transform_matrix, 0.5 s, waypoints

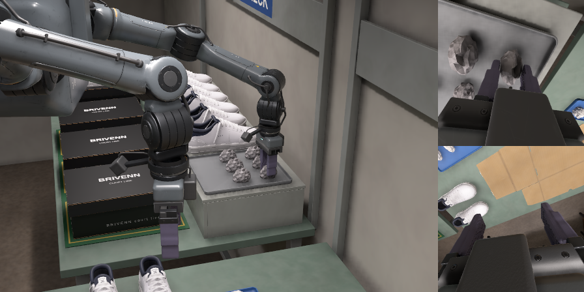R 331 -489 435, 0 0 -100, 0 -100 0, 94. L 596 283 172, 0 0 -100, 34 -94 0, 36. Base. Camera 391 -1358 1004, 3 91 -42, 100 -3 0
right matrix: 1.000 -0.001 0.000 0.331 -0.001 -1.000 0.000 -0.489 0.000 0.000 -1.000 0.435; gripper: 0.094
left matrix: 0.940 0.340 0.001 0.596 0.340 -0.940 -0.003 0.283 0.000 0.003 -1.000 0.172; gripper: 0.036
base: 0.000 0.000 0.000

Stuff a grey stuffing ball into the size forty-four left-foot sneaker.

right matrix: 1.000 -0.001 0.001 0.331 -0.001 -1.000 0.000 -0.489 0.001 0.000 -1.000 0.434
left matrix: 0.946 0.325 -0.001 0.596 0.325 -0.946 0.001 0.283 -0.001 -0.001 -1.000 0.179; gripper: 0.030
